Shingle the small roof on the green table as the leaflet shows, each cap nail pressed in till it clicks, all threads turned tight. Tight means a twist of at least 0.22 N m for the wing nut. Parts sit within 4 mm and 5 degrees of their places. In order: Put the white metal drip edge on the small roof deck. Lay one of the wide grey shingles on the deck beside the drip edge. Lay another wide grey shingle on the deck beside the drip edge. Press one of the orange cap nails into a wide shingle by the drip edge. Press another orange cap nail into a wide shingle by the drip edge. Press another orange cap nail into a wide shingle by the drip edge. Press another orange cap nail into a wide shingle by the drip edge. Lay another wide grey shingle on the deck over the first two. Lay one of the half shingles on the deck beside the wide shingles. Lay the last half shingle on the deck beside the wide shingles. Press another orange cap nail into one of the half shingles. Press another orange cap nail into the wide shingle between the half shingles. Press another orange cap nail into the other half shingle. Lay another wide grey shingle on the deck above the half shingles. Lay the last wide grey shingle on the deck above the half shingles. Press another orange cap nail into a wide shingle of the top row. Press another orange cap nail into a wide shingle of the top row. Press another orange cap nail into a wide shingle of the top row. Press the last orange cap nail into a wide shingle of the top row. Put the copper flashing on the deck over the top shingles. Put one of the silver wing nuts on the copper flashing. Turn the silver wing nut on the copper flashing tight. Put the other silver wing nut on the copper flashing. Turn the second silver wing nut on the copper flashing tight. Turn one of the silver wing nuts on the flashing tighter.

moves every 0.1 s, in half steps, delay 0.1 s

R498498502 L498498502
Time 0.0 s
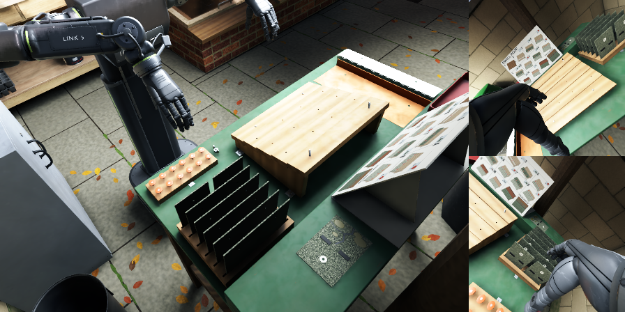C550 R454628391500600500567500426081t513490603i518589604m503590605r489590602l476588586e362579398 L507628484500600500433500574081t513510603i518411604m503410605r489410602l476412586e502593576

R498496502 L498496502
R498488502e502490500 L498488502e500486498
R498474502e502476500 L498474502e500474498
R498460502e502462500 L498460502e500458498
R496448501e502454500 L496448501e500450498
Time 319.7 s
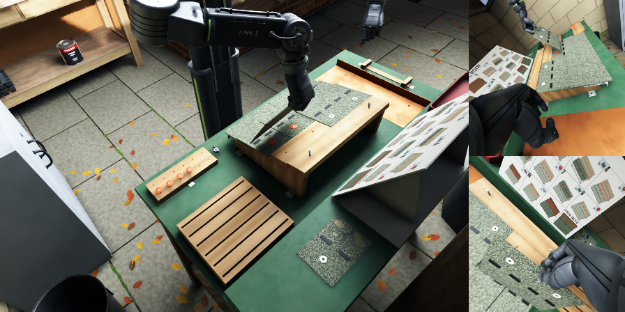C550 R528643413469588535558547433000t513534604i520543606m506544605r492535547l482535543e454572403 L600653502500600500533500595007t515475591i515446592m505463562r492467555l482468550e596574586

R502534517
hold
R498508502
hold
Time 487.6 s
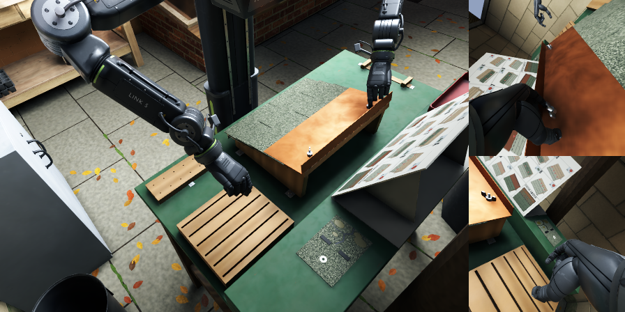C550 R487658355500600501585501447029t512510604i513568605m505536562r492534556l482533550e413567389 L593667439513598485541508591028t513487604i512429605m505464562r492466555l482468550e618593529

L488502508i502504500
L487502511i501504500
L489502514i501505500
L491502514
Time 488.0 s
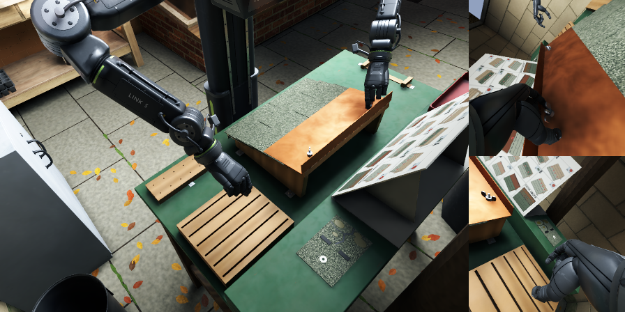C550 R487658355500600501585501447029t512510604i513568605m505536562r492534556l482533550e413567389 L591668440513598485541508591027t513487604i513431605m505464562r492466555l482468550e617594530

L493502515i501505500
L495502515i501506500
L496502516
L498500516
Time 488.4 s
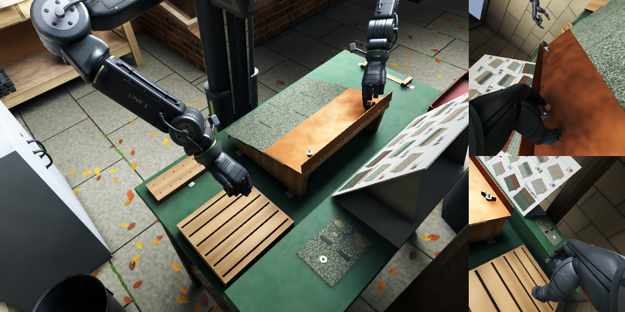C550 R487658355500600501585501447029t512510604i513568605m505536562r492534556l482533550e413567389 L590668441513598485541508591027t513487604i513432605m505464562r492466555l482468550e617594532

L500500516i501506500
L504500517i501507500
L506502518
L508502518i501509499
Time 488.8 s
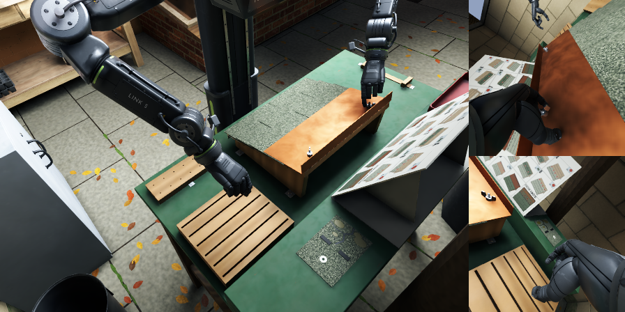C550 R487658355500600501585501447029t512510604i513568605m505536562r492534556l482533550e413567389 L590668443513598485541508591028t513487604i513431606m505464562r492466555l482468550e617593533

L511500517i500511499
L513500515i500513499
L515500514i501515499
L518500510502500500500i501516498
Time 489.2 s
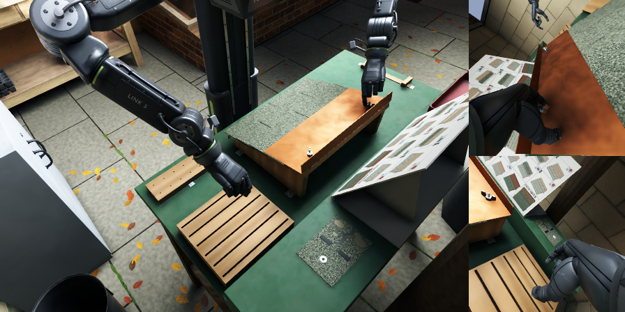C550 R487658355500600501585500447029t512510604i513568605m505536562r492534556l482533550e413567389 L591668445513598485541509591029t513487604i513428606m505464562r492466555l482468550e617591534

L521498509i501518498
L521498507i500519498
L523498505i500521497
L501500504500500500500i499522497
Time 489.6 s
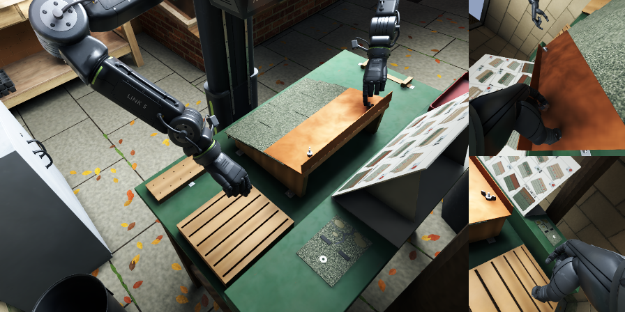C550 R487658355500600501585500447029t512510604i513568605m505536562r492534556l482533550e413567389 L593668445512598486542508590029t513487604i516427606m505464562r492466555l482468550e618590534

Li498524496
Li498524496
Li500523496
Li500523496
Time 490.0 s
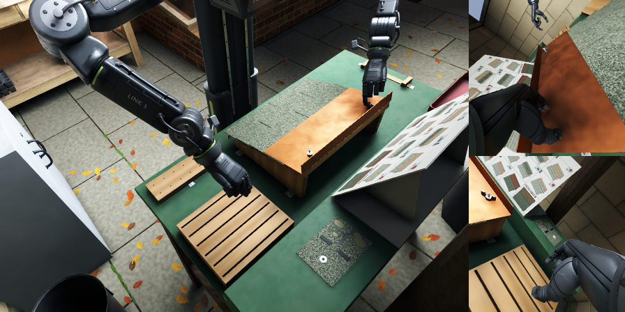C550 R487658355500600501585501447029t512510604i513568605m505536562r492534556l482533550e413567389 L592668444511598486543508590027t513487604i513431605m505464562r492466555l482468550e617591533

Li500523496
L508500510i501523495
L511500513i501523495
L515500516i502524495
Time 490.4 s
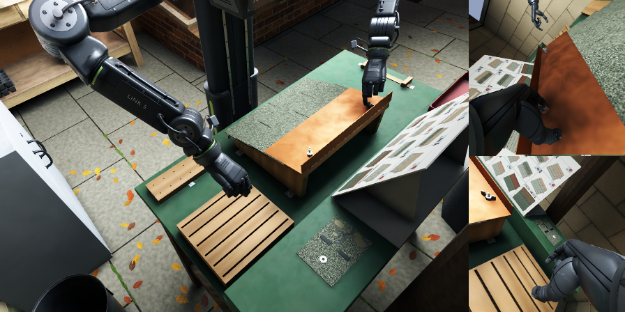C550 R487658355500600501585500447029t512510604i513568605m505536562r492534556l482533550e413567389 L591668444511598486543508590027t513487604i512432605m505464562r492466555l482468550e617591533

L521500517
L525500516
L530498513i502525494
L532498511i501527494
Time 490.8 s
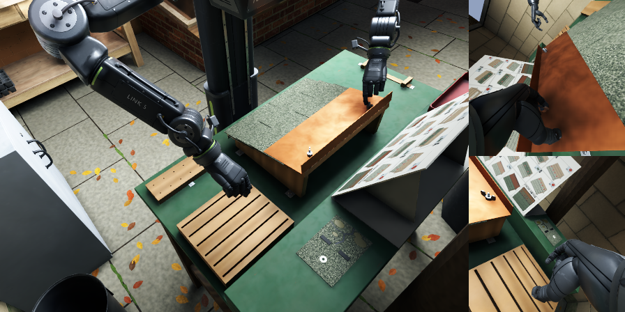C550 R487658355500600501585500447029t512510604i513568605m505536562r492534556l482533550e413567389 L592668445511598486543508590027t513487604i513431606m505464562r492466555l482468550e618589534

L531498509i501528494
Li501529493
Li501530493
Li500531492
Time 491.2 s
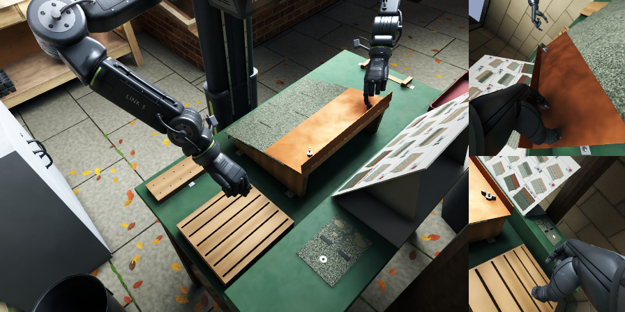C550 R486658355500600501585500447029t512510604i513568605m505536562r492534556l482533550e413567389 L593668445511598486544508590028t513487604i516430606m505464562r492466555l482468550e618589533

Li499532492
hold
Li500533491
Li500533491
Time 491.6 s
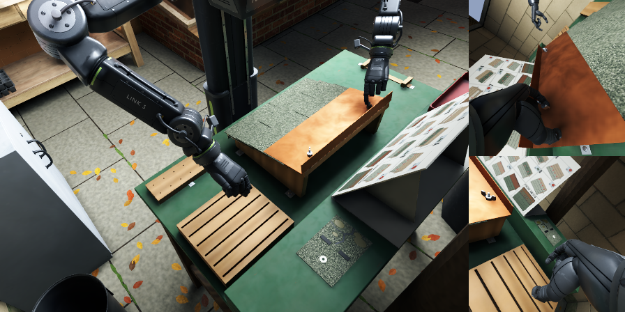C550 R486658355500600501585500447029t512510604i513568605m505536562r492534556l482533550e414567389 L593668445511598486544508590028t513487604i515430606m505464562r492466555l482468550e618589533

hold
L520500511
L516500510
L516500510
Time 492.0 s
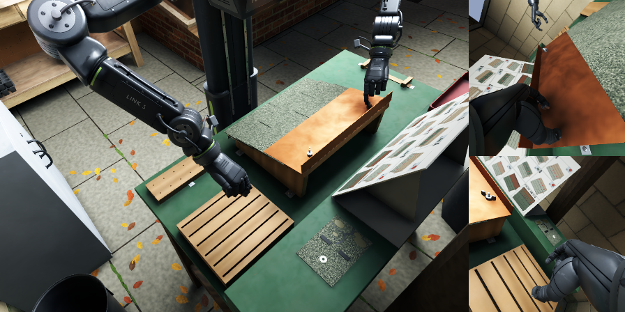C550 R486658355500600501585500447029t512510604i513568605m505536562r492534556l482533550e414567389 L593668445511598486544508589028t513487604i514430606m505464562r492466555l482468550e618589534

L521500509i501533491
L524500510
hold
hold
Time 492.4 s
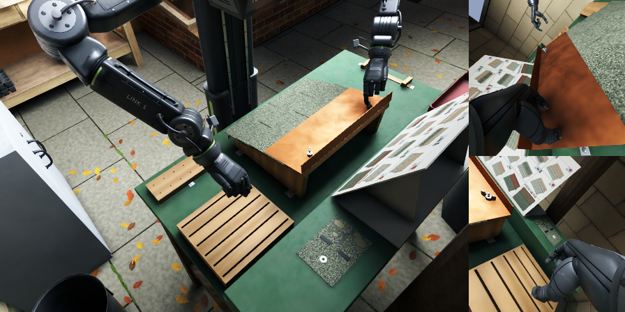C550 R486658355500600501585500447029t512510604i513568605m505536562r492534556l482533550e414567389 L592668445511598486544508589027t513487604i512430605m505464562r492466555l482468550e618589533

L527498508
hold
hold
hold
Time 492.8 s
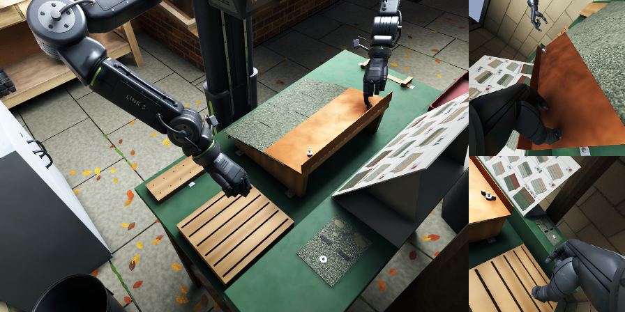C550 R486658355500600501585500447029t512510604i513568605m505536562r492534556l482533550e414567389 L592668445511598486544508589027t513487604i512430605m505464562r492466555l482468550e618589533

R517496514498496500500t501503500i500498500 L523498507
R531496525496490499500t501510499i501491499m500500499r500500499l500500499 L519498506
R557494546494482499500t500504500i500497500m500501500r500501500l500499500 L513498505
R578492563490474498500t501511499i501489499m500500498r500500498l500500499 L508498502
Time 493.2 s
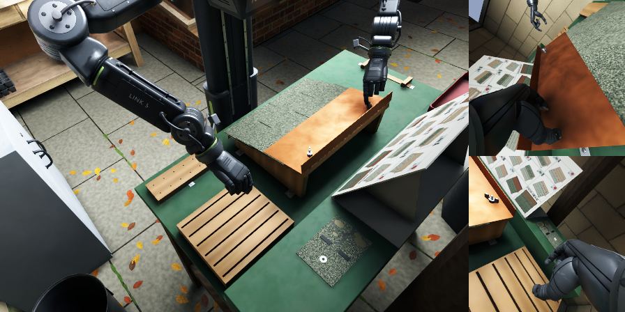C550 R490658358501600499587499451020t513516604i513562605m505536562r492534555l482533549e415567387 L592668445511598486544508589027t513487604i511432605m505464562r492466555l482468550e618589533

R597490577489468495500t499497501i499503501m500500501r500500501l500500501 L502494502
R606488583487466493500t500496500e553516457 L495486503
R609488588487464493500m500500501r500500501e560524454 L494468507
R607488590487464493500t500497500 L495452511498494500500t500501500i502520493
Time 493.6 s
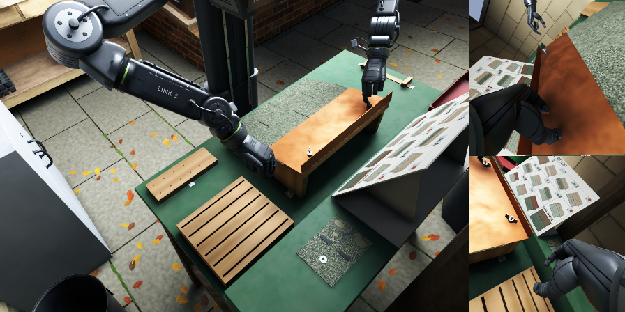C550 R510656372505600492596493471024t513514604i512565606m505536563r492534556l482533550e423569380 L591665445512598486542508590014t513487604i515458599m505464562r492466555l482468550e617590534

R607488588489462493500 L502440517500492502500t500507500i497490503
R602490582489464493500 L509440523501484504500t500510500i496471507
R592500572489466493500 L528446529505474507500i497469506
R579514559491472494500 L545458535506466510500i499478502
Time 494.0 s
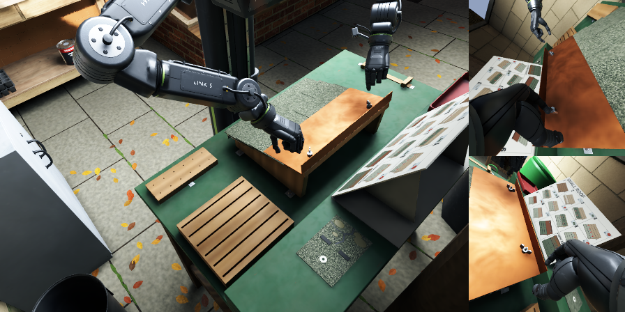C550 R525655384509599487599489490025t513513604i512565606m505536562r492534556l482533550e437575372 L593657448511599488535508593033t513495604i512435605m505464562r492466555l482468550e617584540

R559534540493480496500e571536477 L558466542508460510500i501489500
R538548521e554538488 L562468545508458512500
R519552506e538532494 L564468545508456512500
R509548498500498498500 L564470543508456512500
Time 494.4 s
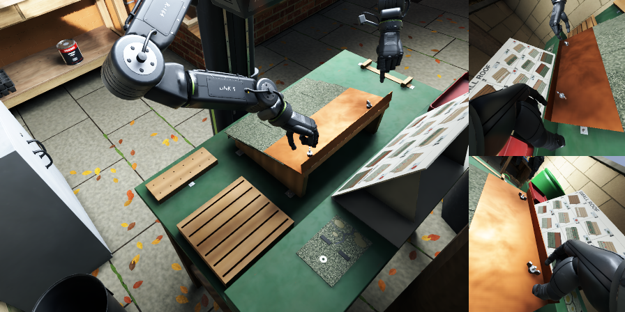C550 R534663389512598485599488499025t513513604i512565606m505536562r492534556l482533550e447582369 L604651456505600495508505600041t513497604i513424605m505464562r492466555l482468550e616576547

R503536495 L560470542508456510500
R499524496 L557472539506460510500
R493512496 L544478532505468507500
R486506497 L534484524505478505500
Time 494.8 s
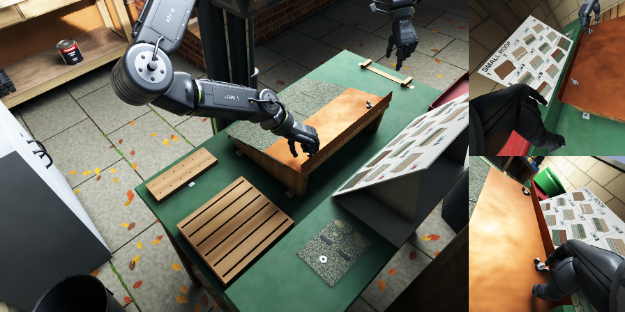C550 R534667388512598486599487499025t513513604i512565606m505536562r492534556l482533550e449584370 L613647462501600499487501599041t513497604i513424605m505464562r492466555l482468550e613569552

R480502496 L517492514503488503500
R479500495
R478500497 L500498502500498500500
R480502498
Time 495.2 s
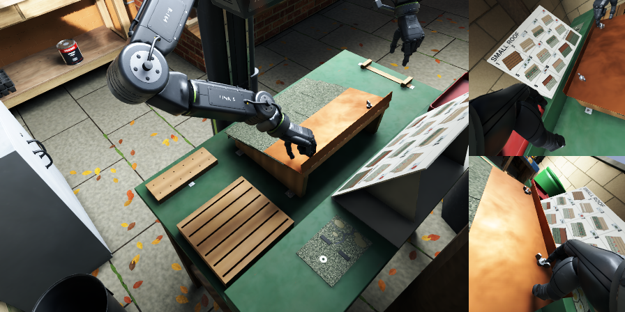C550 R531668387513598486599487499027t513513604i512569606m505536562r492534556l482533550e446584371 L615646464499600500482500598041t513497604i513424605m505464562r492466555l482468550e613568553

R484502498i501496499
R486502499i501493499
Ri501491499
Ri500489499
